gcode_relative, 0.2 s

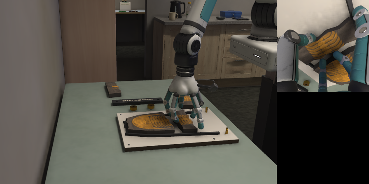R 472 222 900, 0 0 -100, 100 7 0, 55, tips 0 -38 147, 89 -29 145, 19 28 146, -21 28 146, -89 -29 145. Base. Camera 778 1144 1332, -15 -93 -34, -99 16 1

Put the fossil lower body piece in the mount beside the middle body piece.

G91 G1 X-21.0 Y-0.9 Z5.9 A0.0 B0.0 C-1.8 S59.0
M100 (thumb) 0.0 1.7 -1.0
M100 (index) 11.4 -4.2 -6.2
M100 (middle) 1.8 1.3 0.0
M100 (little) -11.3 -4.2 -6.1
